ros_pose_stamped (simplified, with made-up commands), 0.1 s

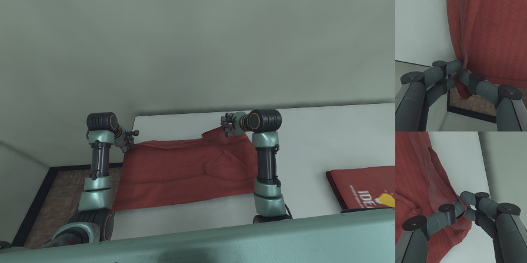R 528 -167 171, 56 27 -79, 83 -21 52, 0, tips 0 -3 141, 12 7 145, -12 7 145. L 536 278 69, 21 0 -98, -98 -1 -21, 0, tips 0 4 140, 12 -7 144, -12 -7 144. Base. Head -6 54. Camera 126 -6 710, 58 -6 -81, -10 -100 0
right_pose: {position: {x: 0.5276, y: -0.1671, z: 0.1710}, orientation: {x: 0.710, y: 0.624, z: 0.315, w: 0.089}}
right_gripper: {position: 0.0000}
right_thumb: {thumb_x: 0.0000, thumb_y: -0.0027, thumb_z: 0.1413}
right_index: {index_x: 0.0115, index_y: 0.0069, index_z: 0.1449}
right_middle: {middle_x: -0.0115, middle_y: 0.0071, middle_z: 0.1450}
left_pose: {position: {x: 0.5360, y: 0.2779, z: 0.0685}, orientation: {x: -0.705, y: 0.701, z: -0.077, w: 0.074}}
left_gripper: {position: 0.0000}
left_thumb: {thumb_x: 0.0000, thumb_y: 0.0043, thumb_z: 0.1404}
left_index: {index_x: 0.0115, index_y: -0.0069, index_z: 0.1441}
left_middle: {middle_x: -0.0115, middle_y: -0.0068, middle_z: 0.1441}
base: {forward: 0.0000, left: 0.0000, turn_left: 0.000}
head: {pan: -0.099, tilt: 0.950}

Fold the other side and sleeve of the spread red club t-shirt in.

right_pose: {position: {x: 0.5079, y: -0.1670, z: 0.1668}, orientation: {x: 0.715, y: 0.613, z: 0.325, w: 0.086}}
right_thumb: {thumb_x: 0.0000, thumb_y: 0.0172, thumb_z: 0.1291}
right_index: {index_x: 0.0115, index_y: -0.0131, index_z: 0.1349}
right_middle: {middle_x: -0.0115, middle_y: -0.0122, middle_z: 0.1348}
left_pose: {position: {x: 0.5291, y: 0.2780, z: 0.0669}, orientation: {x: -0.704, y: 0.700, z: -0.088, w: 0.087}}
left_thumb: {thumb_x: 0.0000, thumb_y: -0.0131, thumb_z: 0.1298}
left_index: {index_x: 0.0115, index_y: 0.0103, index_z: 0.1357}
left_middle: {middle_x: -0.0115, middle_y: 0.0109, middle_z: 0.1350}
base: {forward: -0.0001, left: 0.0000, turn_left: 0.000}
